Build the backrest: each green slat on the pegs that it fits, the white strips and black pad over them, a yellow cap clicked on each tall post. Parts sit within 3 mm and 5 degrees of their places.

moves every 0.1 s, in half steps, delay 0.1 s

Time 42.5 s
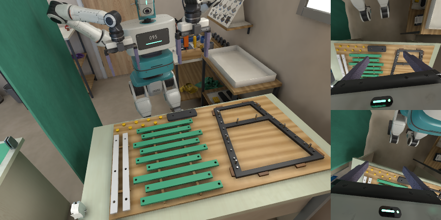C540 R434617479500600501594500533128e363541502 L523601463500600500594500534128e556547529

hold
B504500502
B515500509
B529500517
B542501525
B552502530
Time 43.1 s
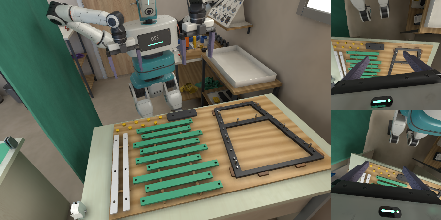C540 R440617470500600500593500537128e367541494 L529600457500600500593500537128e559547525

L503502499 B558502534
R503500499 B560502536
B558502535
B552502531
B544501526
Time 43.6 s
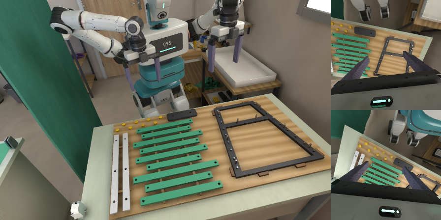C540 R466617439500600501587500548128e390541455 L556601438500600500587500549128e576547510

B532500520
R497500501 B518500512
L496496503 B506500503
B499500493
B498500484
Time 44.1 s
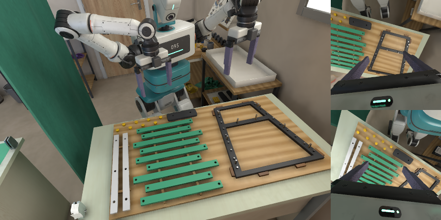C540 R477617428500600501585500553128e403541436 L567601432500600500585500553128e585547503

B500500476
R498500499 L499502497 B501500468
B501500460
B501500452
B501500445
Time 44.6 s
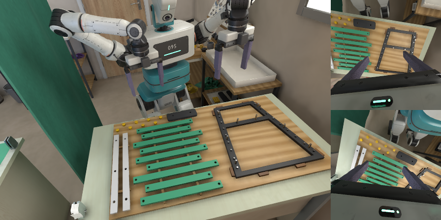C540 R465617430500600501591500542128e394541445 L555601422500600500590500543128e582547493

B501500439
B500500434
B500500429
R499500502 B500500425
L498500499 B501500422
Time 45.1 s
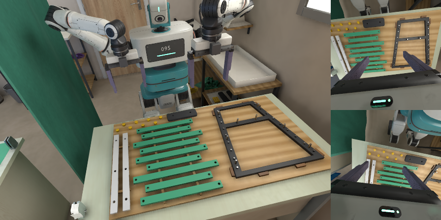C540 R443617437500600501598500518128e379541468 L528601407500600500598500519128e573547470

B501500420
B500500419
B500500419
B501500420
B501500422
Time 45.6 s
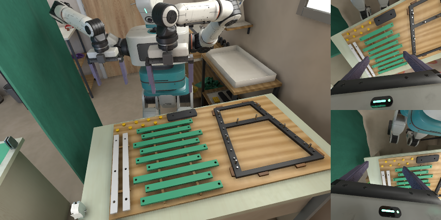C540 R420617452501600501599500488128e367541502 L491601398500600500599500488128e553547445

B500500425
B500500429
B500500433
B501500438
B501500444
